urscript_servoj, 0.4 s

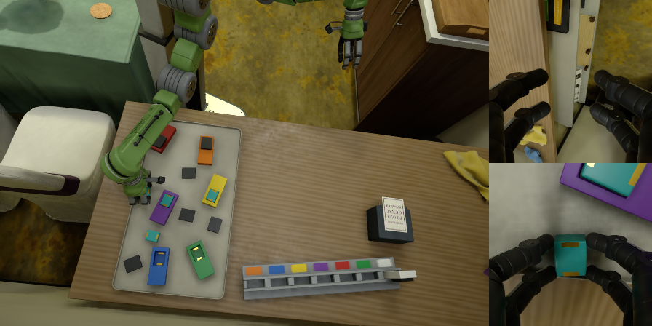R joints 87 -15 61 58 47 -130 23, 102 -604 26, 0 0 -100, 45 -89 0, 27, tips 18 -22 146, 18 22 146, -18 22 146, -18 -21 146. L joints -1 -25 84 61 59 -120 -20, 547 113 190, 37 -31 -88, -31 85 -43, 42, tips 19 29 147, 18 -29 147, -18 -28 147, -18 29 147. Torso joints 729. Base. Camera 440 -746 981, -7 38 -92, 90 42 10
servoj([1.5192, -0.2685, 1.0656, 1.0112, 0.8248, -2.2733, 0.4041]) # right
rq_move(200) # right
set_thumb([0.018, -0.022, 0.146]) # right
set_index([0.018, 0.022, 0.146]) # right
set_middle([-0.018, 0.022, 0.146]) # right
set_ring([-0.018, -0.021, 0.146]) # right
servoj([-0.0147, -0.4327, 1.4712, 1.0624, 1.0231, -2.0907, -0.3408]) # left
rq_move(170) # left
set_thumb([0.019, 0.029, 0.147]) # left
set_index([0.018, -0.029, 0.147]) # left
set_middle([-0.018, -0.028, 0.147]) # left
set_ring([-0.018, 0.029, 0.147]) # left
set_torso([0.729])
set_base([0.000, 0.000, 0.0000])

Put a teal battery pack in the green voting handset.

servoj([1.4805, -0.2552, 1.1452, 0.9763, 0.8958, -2.3794, 0.4020]) # right
rq_move(230) # right
set_thumb([0.018, -0.015, 0.143]) # right
set_index([0.018, 0.010, 0.142]) # right
set_middle([-0.018, 0.010, 0.142]) # right
set_ring([-0.018, -0.010, 0.142]) # right
servoj([-0.0151, -0.4314, 1.4707, 1.0613, 1.0228, -2.0906, -0.3406]) # left
rq_move(169) # left
set_middle([-0.018, -0.029, 0.147]) # left
